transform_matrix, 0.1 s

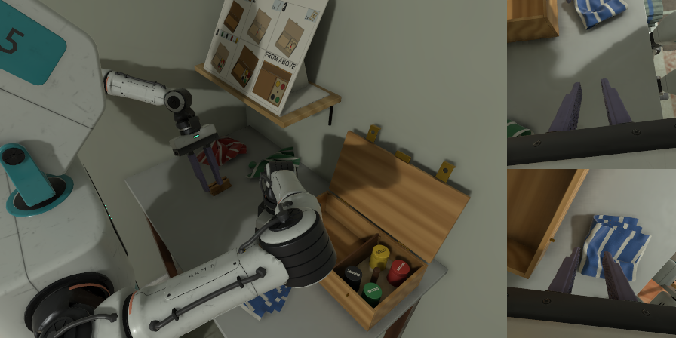R 461 -109 77, -11 -2 -99, -91 -41 11, 40. L 438 154 151, 1 -46 -89, -100 -4 1, 35. Base. Camera 143 -538 818, 41 65 -64, 82 -58 -5
right matrix: 0.406 -0.907 -0.109 0.461 -0.913 -0.407 -0.018 -0.109 -0.028 0.107 -0.994 0.077; gripper: 0.040
left matrix: 0.040 -0.999 0.013 0.438 -0.886 -0.042 -0.462 0.154 0.462 0.007 -0.887 0.151; gripper: 0.035
base: 0.000 0.000 0.000

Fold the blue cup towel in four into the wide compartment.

right matrix: 0.391 -0.916 -0.093 0.462 -0.919 -0.394 0.016 -0.116 -0.052 0.080 -0.995 0.077
left matrix: 0.071 -0.997 0.030 0.437 -0.903 -0.077 -0.422 0.126 0.423 0.003 -0.906 0.143
